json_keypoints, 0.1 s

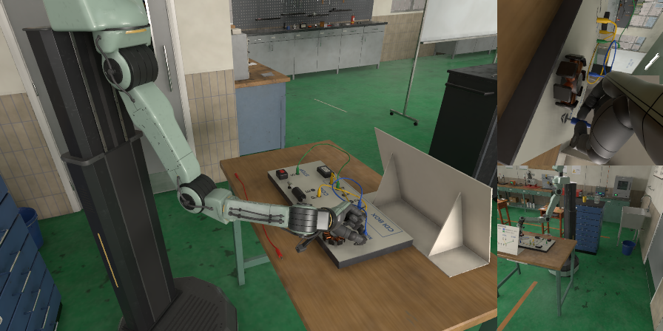R 743 132 56, 82 21 -53, -24 97 0, 0, tips 20 43 130, 24 66 133, 8 54 76, -14 52 68. Base. Camera 758 -650 700, -40 78 -48, 90 43 -5
{"arm": {"points": [644.0, 107.2, 119.4, 745.1, 122.2, 55.8, 740.2, 141.6, 55.8], "thumb": [20.2, 43.1, 129.7], "index": [24.4, 66.0, 132.8], "middle": [8.2, 54.2, 75.7], "ring": [-13.8, 51.5, 67.6]}, "base": [0.0, 0.0, 0.000]}

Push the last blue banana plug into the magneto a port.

{"arm": {"points": [644.1, 106.7, 118.6, 745.2, 121.7, 55.0, 740.4, 141.1, 54.9], "thumb": [25.3, 64.0, 117.6], "index": [29.3, 45.0, 118.5], "middle": [8.2, 54.1, 75.8], "ring": [-13.8, 51.5, 67.7]}, "base": [-0.1, 0.0, 0.000]}
